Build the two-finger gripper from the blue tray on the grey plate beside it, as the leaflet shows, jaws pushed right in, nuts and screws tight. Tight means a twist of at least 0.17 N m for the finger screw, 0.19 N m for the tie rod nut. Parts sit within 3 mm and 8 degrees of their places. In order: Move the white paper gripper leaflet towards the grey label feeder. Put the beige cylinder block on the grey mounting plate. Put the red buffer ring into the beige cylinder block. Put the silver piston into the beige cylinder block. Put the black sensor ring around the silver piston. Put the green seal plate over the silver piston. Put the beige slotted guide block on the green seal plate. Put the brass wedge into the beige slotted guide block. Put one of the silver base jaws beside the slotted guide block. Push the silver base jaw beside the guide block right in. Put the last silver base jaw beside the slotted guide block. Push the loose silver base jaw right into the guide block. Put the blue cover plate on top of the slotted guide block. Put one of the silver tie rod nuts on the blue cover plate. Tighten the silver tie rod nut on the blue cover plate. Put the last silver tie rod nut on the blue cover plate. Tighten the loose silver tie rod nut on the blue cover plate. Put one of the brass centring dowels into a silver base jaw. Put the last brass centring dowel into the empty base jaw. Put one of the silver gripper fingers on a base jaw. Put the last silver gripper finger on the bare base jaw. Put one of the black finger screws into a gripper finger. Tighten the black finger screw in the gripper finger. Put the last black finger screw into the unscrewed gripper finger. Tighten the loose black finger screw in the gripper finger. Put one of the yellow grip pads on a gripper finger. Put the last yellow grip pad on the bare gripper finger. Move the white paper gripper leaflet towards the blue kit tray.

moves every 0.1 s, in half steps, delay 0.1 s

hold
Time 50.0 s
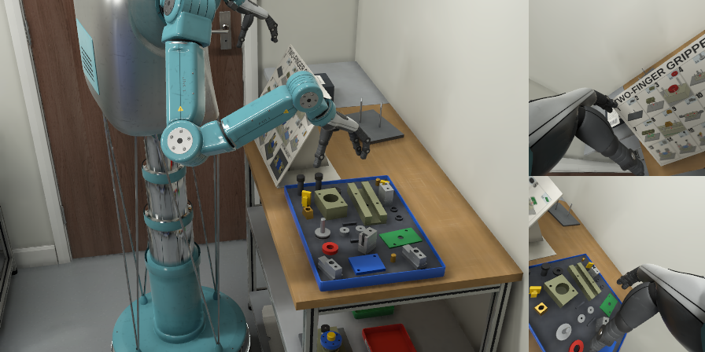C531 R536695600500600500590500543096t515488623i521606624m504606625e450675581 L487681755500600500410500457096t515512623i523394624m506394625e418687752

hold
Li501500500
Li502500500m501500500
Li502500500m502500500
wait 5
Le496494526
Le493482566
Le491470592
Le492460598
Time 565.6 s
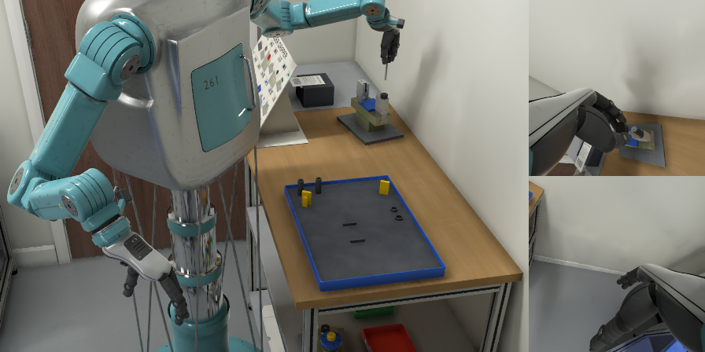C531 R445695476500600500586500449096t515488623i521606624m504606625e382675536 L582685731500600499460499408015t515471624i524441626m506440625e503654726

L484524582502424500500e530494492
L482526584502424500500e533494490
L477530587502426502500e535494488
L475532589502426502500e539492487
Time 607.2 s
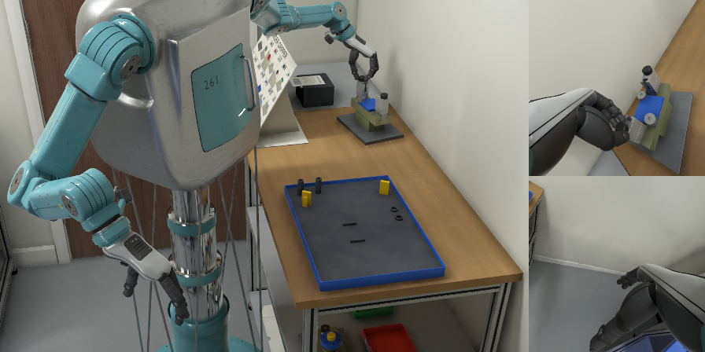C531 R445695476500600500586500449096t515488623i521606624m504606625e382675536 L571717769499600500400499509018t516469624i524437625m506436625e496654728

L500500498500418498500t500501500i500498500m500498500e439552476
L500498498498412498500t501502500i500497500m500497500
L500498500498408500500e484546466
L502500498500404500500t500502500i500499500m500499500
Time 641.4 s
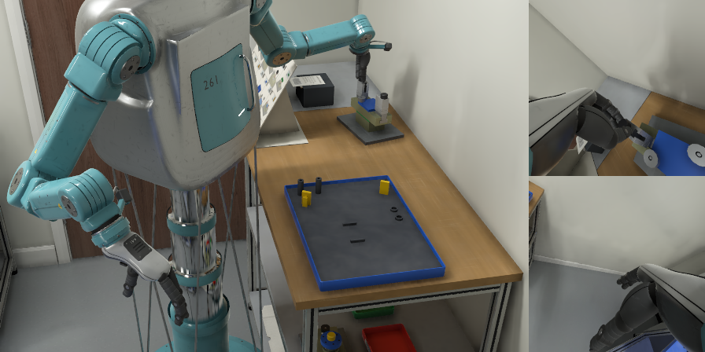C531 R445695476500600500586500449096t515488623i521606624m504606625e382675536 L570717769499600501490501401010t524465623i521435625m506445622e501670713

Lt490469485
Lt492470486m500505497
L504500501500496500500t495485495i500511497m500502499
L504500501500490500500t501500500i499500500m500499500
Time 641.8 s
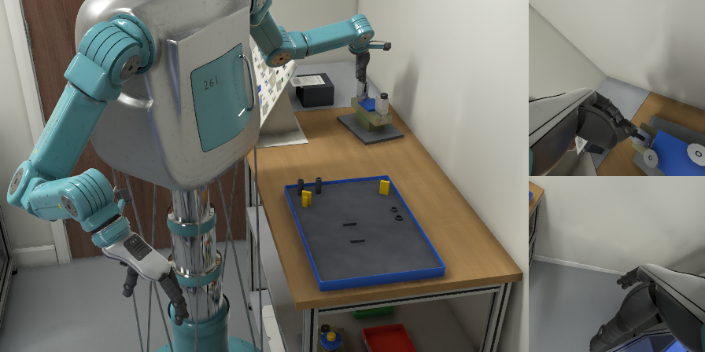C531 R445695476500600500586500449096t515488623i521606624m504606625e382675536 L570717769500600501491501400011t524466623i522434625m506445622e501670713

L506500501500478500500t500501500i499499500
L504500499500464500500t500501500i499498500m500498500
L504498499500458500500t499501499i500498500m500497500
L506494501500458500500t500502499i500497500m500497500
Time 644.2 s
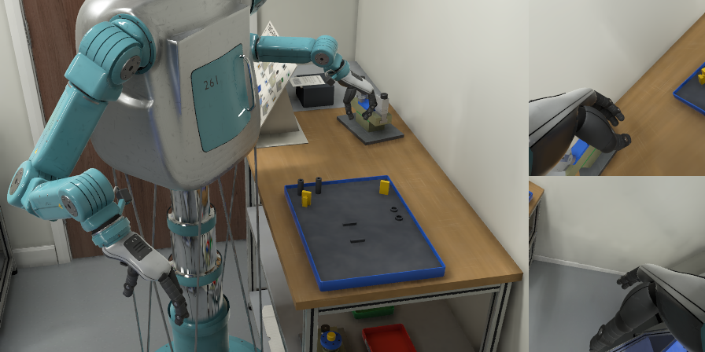C531 R445695476500600500586500449096t515488623i521606624m504606625e382676536 L559718696500600501400500502025t515473624i524433625m507433625e466665719

L462514411498574500500
L460516413498574502500
L458516414498574502500
L455516416498574500500
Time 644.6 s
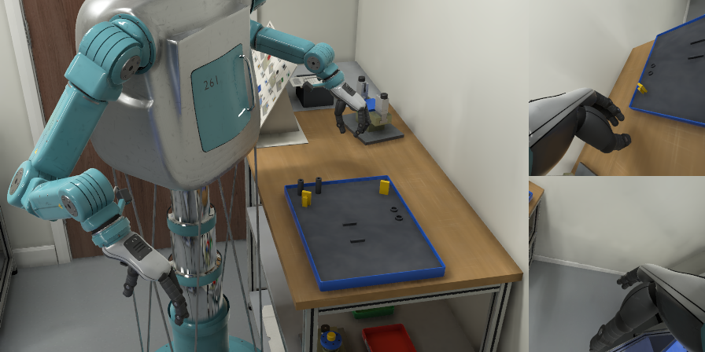C531 R445695476500600500586500449096t515488623i521606624m504606625e382676536 L550721677500600501415500553025t515473624i524433625m507433625e471655728

L451516415498574500500
L449516417500576502500
L447516418500576502500
L447516418498574502500
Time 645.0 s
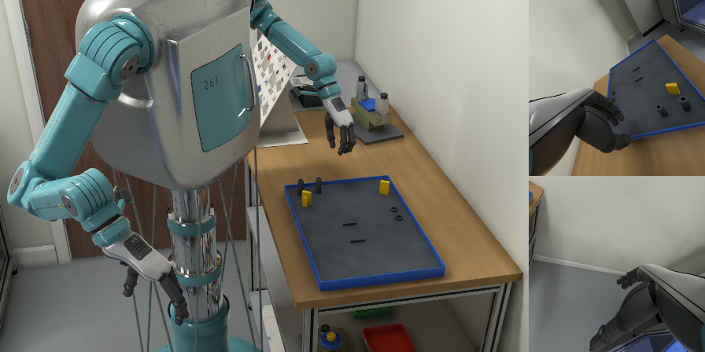C531 R445695476500600500586500449096t515488623i521606624m504606625e382676536 L540724660500600501455499589025t515473624i524433625m507433625e490647733

L442516419498574502500
L439516425500574500500
L440516429500572500500e555540460
L442516432500568502500e532562451
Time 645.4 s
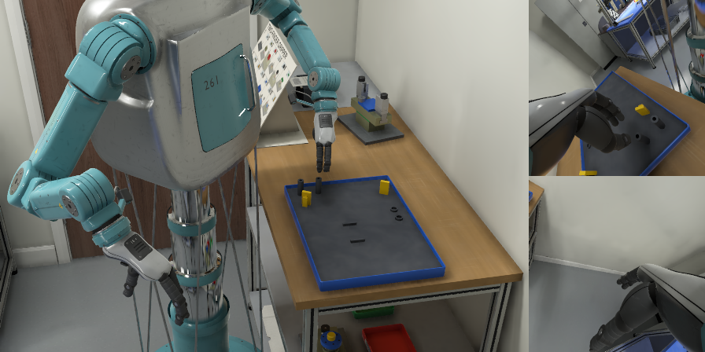C531 R445695476500600500586500449096t515488623i521606624m504606625e382675536 L527728643501600501506499600025t515473624i524433625m507433625e507649727

L454520444500554502500
L472524464498534500500
L487522483498516500500
L497512495500506500500
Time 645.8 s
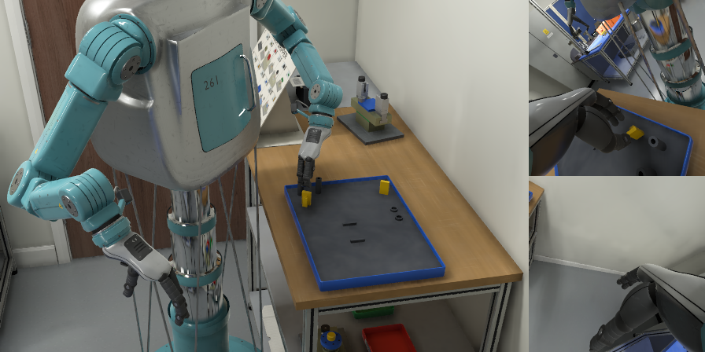C531 R445695476500600500586500449096t515488623i521606624m504606625e382675536 L520732635501600500533500594025t515473624i524433625m507433625e509659720

L500504500
hold
hold
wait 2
L500518500500500502500t500497500i500503500m500503500
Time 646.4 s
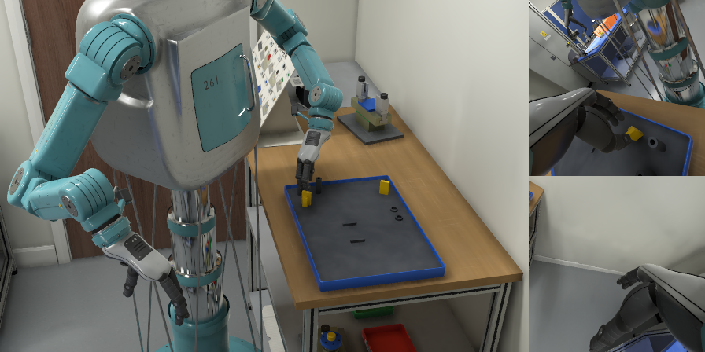C531 R445695476500600500586500449096t515488623i521606624m504606625e382675536 L520733635501600500534500594025t515473624i524433625m507433625e509660719

L498534500t500492498i500504499m499503499
L498538500t500498500i500502500m500501500
L498532500t500492498i500503499m500503499
L500518500t501484495i499508498m500507497
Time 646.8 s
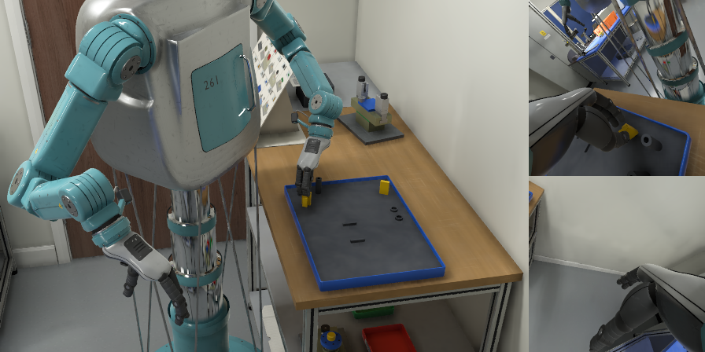C531 R445695476500600500586500449096t515488623i521606624m504606625e382676536 L520740635500600500534500594017t516468624i524437625m507436625e508663717

L500506500t500499500i500501500m500501500
Lt499508502i501496501m500497502
Lt499512503
Lt500507501i501496501
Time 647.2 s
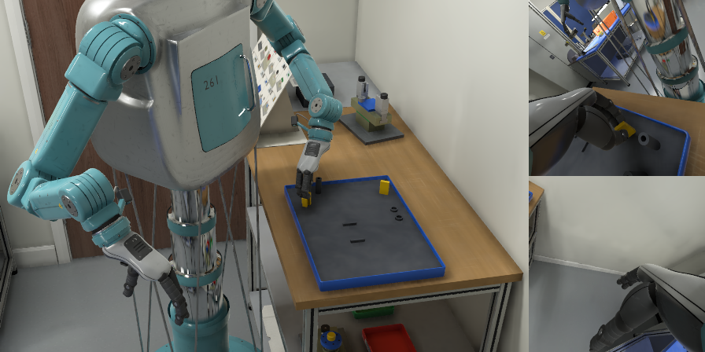C531 R445695476500600500586500449096t515488623i521606624m504606625e382675536 L520740635500600500534500594017t515469624i524436625m506437625e507663717

L500502500t500502501i500499501
Lm500498501
Lt500494500i500506500m500504501
Lt500493500i500507500
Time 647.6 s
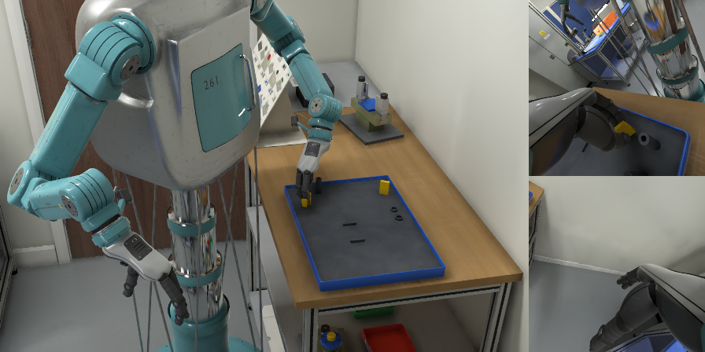C531 R445695476500600500586500449096t515488623i521606624m504606625e382675536 L520740635500600500534500594018t515470625i524436626m506438625e507663717

Lt500494500i500507500m500504501
Lt500495500i499507500m500504501
L500502502500502500500t500495499i500507499m500505500
Lt500499499i500502499m500505500
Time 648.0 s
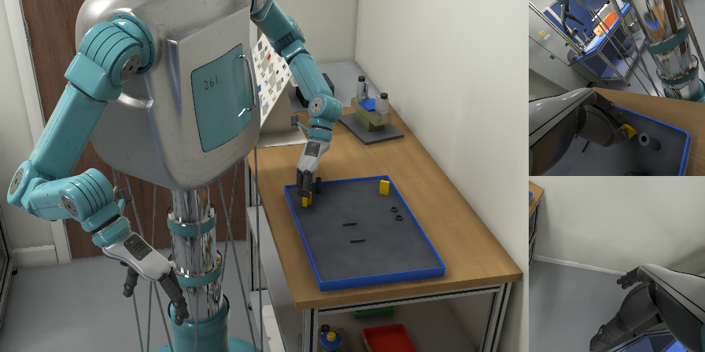C531 R445695476500600500586500449096t515488623i521606624m504606625e382676536 L520740635500600500534500594006t515465625i524443627m506444626e507663717

Lt500495498i499504498m500501499
Lt501491498i499504499m500502499
Lt501487496i499506498m500503498
Lt501487496
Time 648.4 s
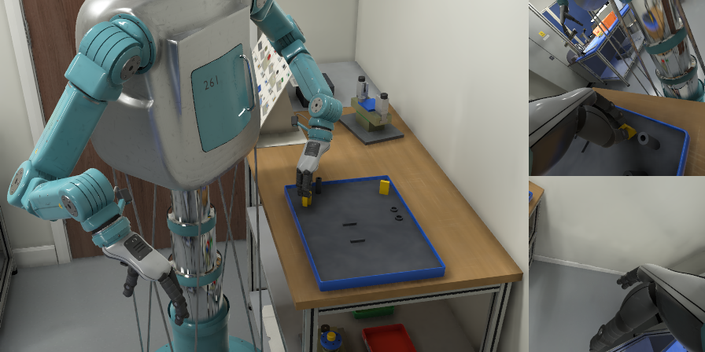C531 R445695476500600500586500449096t515488623i521606624m504606625e382676536 L520740635500600500534500594004t515464625i524445626m507445625e507663717

L500488500i498506498m499504498
L500462498
L509440506500492500500
L522428523500476500500
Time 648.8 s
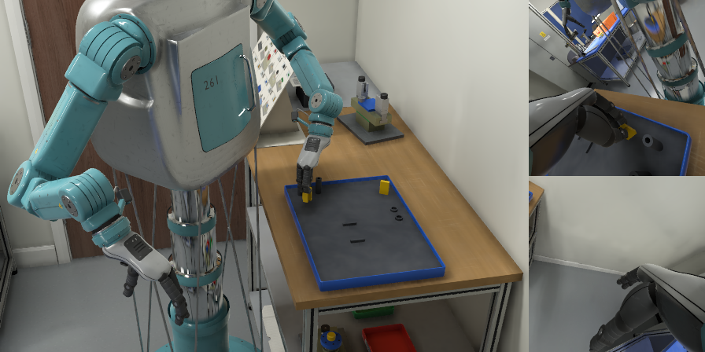C531 R445695476500600500586500449096t515488623i521606624m504606625e382676536 L520735635500600500534500594004t515463624i524445626m506444625e508662718

L537436542500458500500
L552456557500442500500e492420549
L563474565500430502500e475430546
L564480568500426502500e452454537
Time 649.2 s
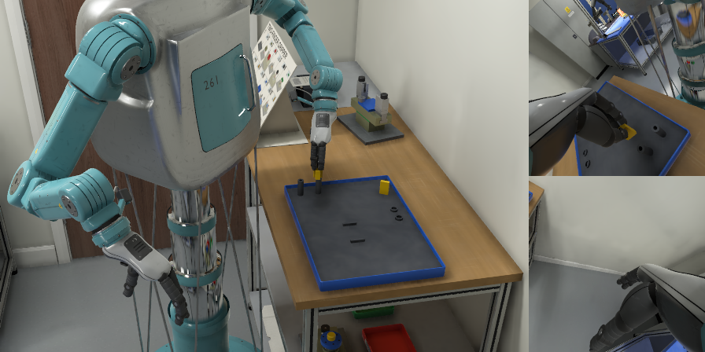C531 R445695476500600500586500449096t515488623i521606624m504606625e382676536 L530723646499600500493500600004t515463624i524445626m506444625e508643730

L562482571500426500500e423486530
L561484575500426498500
L558482579502426498500
L556482580502426498500
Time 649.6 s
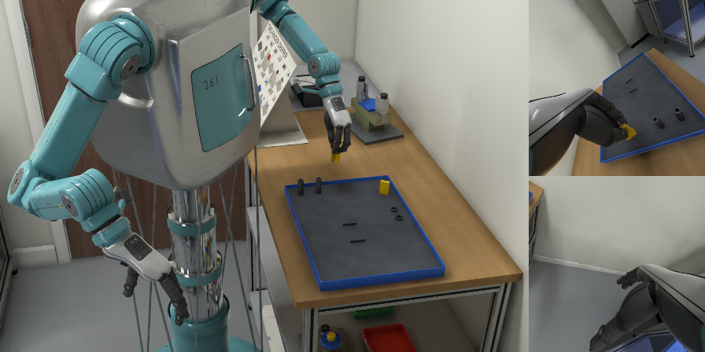C531 R445695476500600500586500449096t515488623i521606624m504606625e382675536 L543719661499600499444500583004t515463624i524445626m506444625e490644734

L551484581502424498500
L549484581502424500500
L547484581502424500500
L545484582502426500500
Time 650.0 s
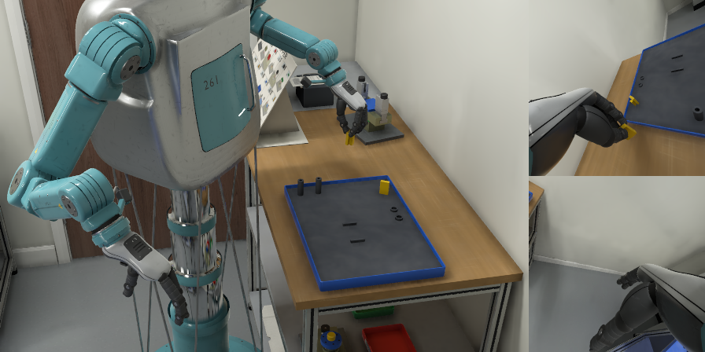C531 R445695476500600500586500449096t515488623i521606624m504606625e382675536 L554715678499600499409500542004t515463624i524445626m506444625e473654729

L541486581502426500500
L539486583502424500500t501489497m500506497
L536486585502424498500
L533486584502424500500
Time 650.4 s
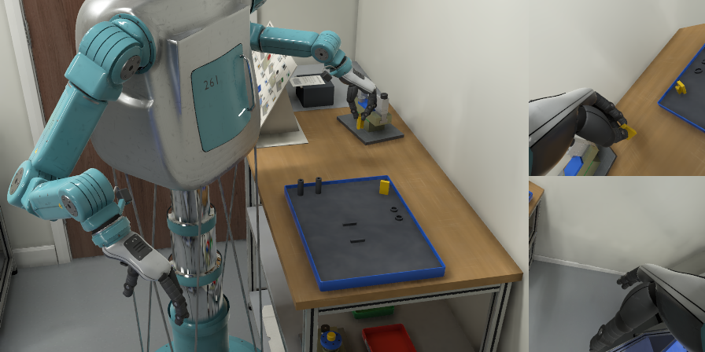C531 R445695476500600500586500449096t515488623i521606624m504606625e382675536 L562712696500600499401500489004t515463625i524445626m506445625e470664721

L530486585502426500500
L528486585502426500500
L526486587502424500500e547526477
L524488588500424500500
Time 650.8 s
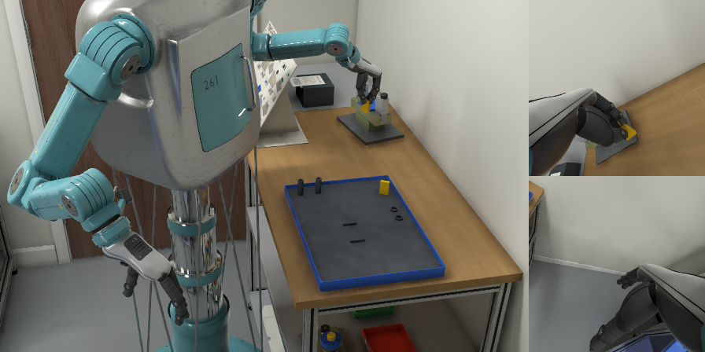C531 R445695476500600500586500449096t515488623i521606624m504606625e382675536 L568708714500600500421500439004t515463625i524445626m506445625e477672715

L521488590500426500500
L519488589502426502500
L517488589502426502500
L513488590502426502500e576492495
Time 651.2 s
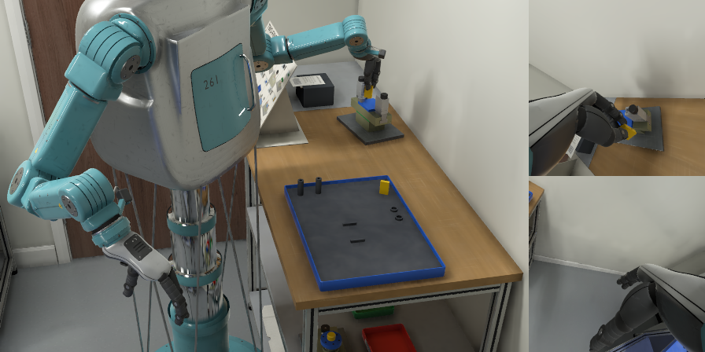C531 R445695476500600500586500449096t515488623i521606624m504606625e382675536 L572705731500600500457500410004t515463625i524445626m506445625e487674712

L511488592500426502500e578482499
L508488593500426500500e582472500
L507492589502428500500e582466500
L506500583502434502500
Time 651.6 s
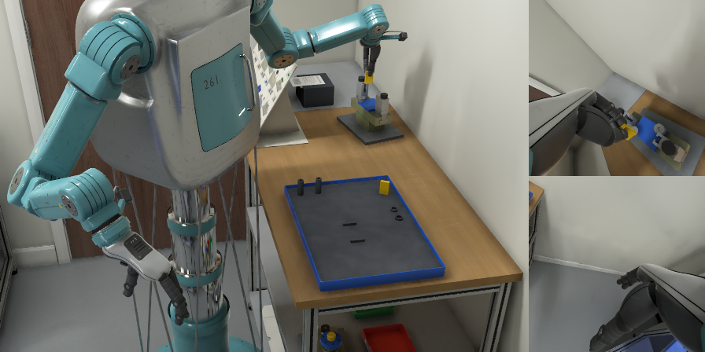C531 R445695476500600500586500449096t515488623i521606624m504606625e382675536 L574703751501600500509499400004t515463625i524445626m506445625e503670712

L504516562502452502500
L501534529502476502500
L499536504
L498520498500500500500
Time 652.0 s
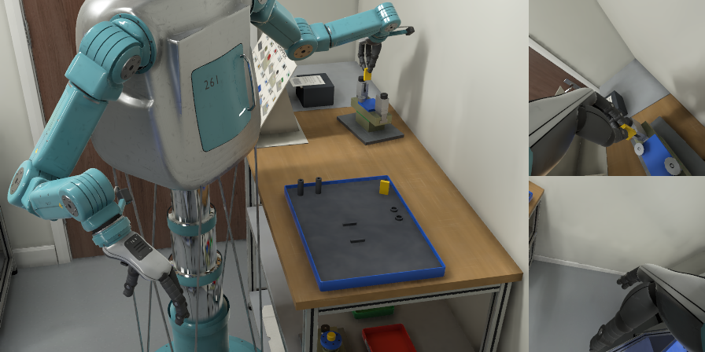C531 R445695476500600500586500449096t515488623i521606624m504606625e382675536 L574707761499600500537501407004t515463625i524445626m506445625e516664711

hold
hold
hold
L498504498502506498500
L498506500505512497500
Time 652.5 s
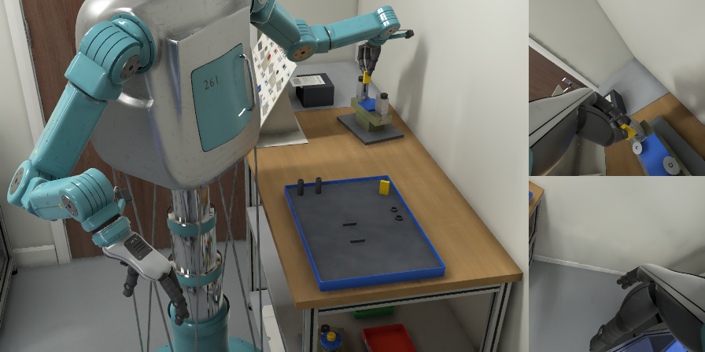C531 R445695476500600500586500449096t515488623i521606624m504606625e382675536 L574708761500600500537500407004t515463625i524445626m506445625e515665711

L496506499505514497500
L496504499505512497500
L498506500
L500506500
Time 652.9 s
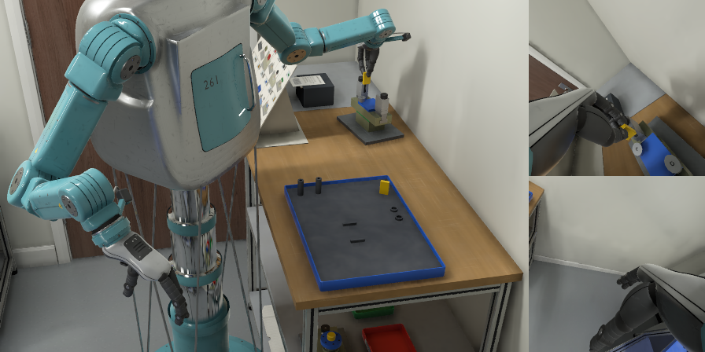C531 R445695476500600500586500449096t515488623i521606624m504606625e382675536 L574709761502600504528503404004t515463625i524445626m506445625e510668711

L500506500
L500506500
hold
hold
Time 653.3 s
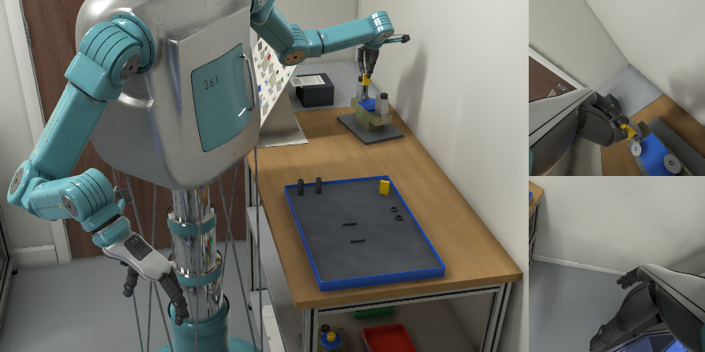C531 R445695476500600500586500449096t515488623i521606624m504606625e382675536 L574710761502600504528503404003t515464625i524445626m506445625e510668711

hold
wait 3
L502504502
hold
L500504502
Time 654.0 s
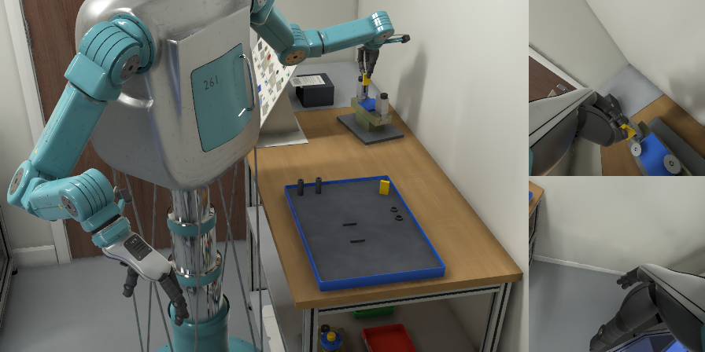C531 R445696476500600500586500449096t515488623i521606624m504606625e382675536 L574710761502600504528503404003t515464625i524445626m506445625e511667711

L498504502
hold
L498502500
L498500498
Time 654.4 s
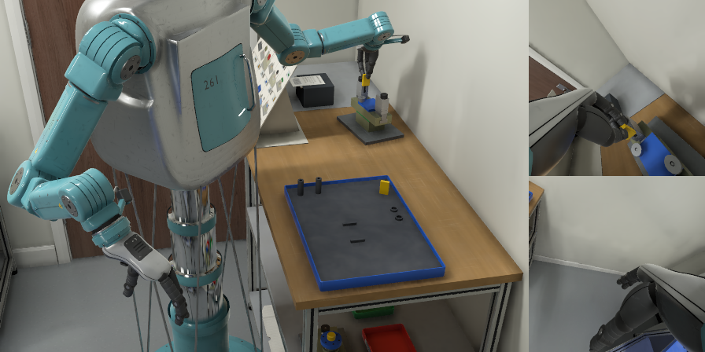C531 R445695476500600500586500449096t515488623i521606624m504606625e382675536 L574711762502600504528503404004t515464625i524445626m506445625e510668711

hold
L501500496
hold
L502500498
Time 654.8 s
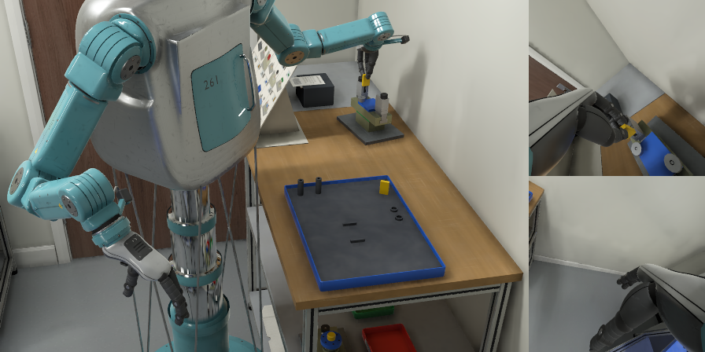C531 R445695476500600500586500449096t515488623i521606624m504606625e382675536 L574711761502600504528503404004t515464625i524445626m506445625e510668711

hold
L502498500
hold
L500500502
